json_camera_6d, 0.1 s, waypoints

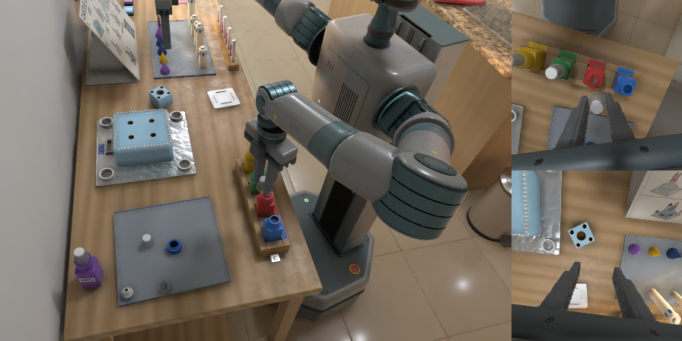R -292 -429 1262, -9 65 75, -20 -75 63, 56. L 19 31 955, -9 66 75, 61 63 -48, 28. Base. Camera 1767, 9 -65 -75
{"right": {"position": [-0.292, -0.429, 1.262], "rotation": [-0.976, 0.091, -0.198, -0.197, -0.754, 0.627], "gripper": 0.056}, "left": {"position": [0.019, 0.031, 0.955], "rotation": [0.786, -0.413, 0.460, 0.611, 0.632, -0.477], "gripper": 0.028}, "base": [0.000, 0.000, 0.000]}

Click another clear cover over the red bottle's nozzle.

{"right": {"position": [-0.292, -0.429, 1.262], "rotation": [-0.976, 0.091, -0.198, -0.197, -0.754, 0.626], "gripper": 0.056}, "left": {"position": [0.035, 0.020, 0.967], "rotation": [0.768, -0.438, 0.467, 0.635, 0.619, -0.462], "gripper": 0.000}, "base": [0.000, 0.000, 0.000]}
